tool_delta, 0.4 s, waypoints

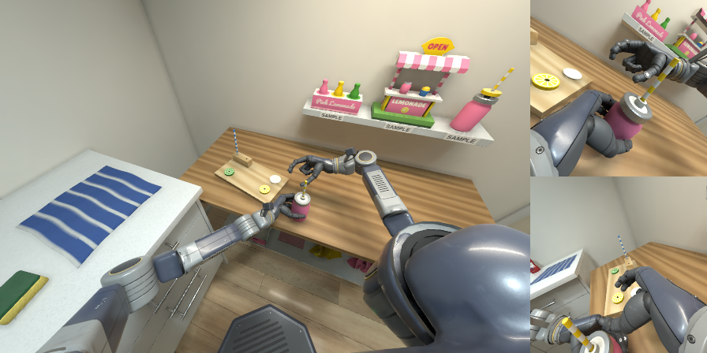R 121 491 462, -77 49 -40, -50 -10 86, 61, tips 15 8 124, 23 83 125, 6 84 125, -10 40 66, -21 39 59. L 138 583 381, 94 35 0, 0 0 -100, 57, tips 15 -11 124, 21 -82 125, 4 -84 125, -12 -84 122, -28 -80 109. Base. Head -19 47. Camera 639, 0 73 68, 100 0 0

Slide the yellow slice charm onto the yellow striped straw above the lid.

R502547549514447487499t500501500i500501500m500500500r500500500l500500501 L500500500500500500485t501459489i499522496m501515497r501506499l500500500 B500500500
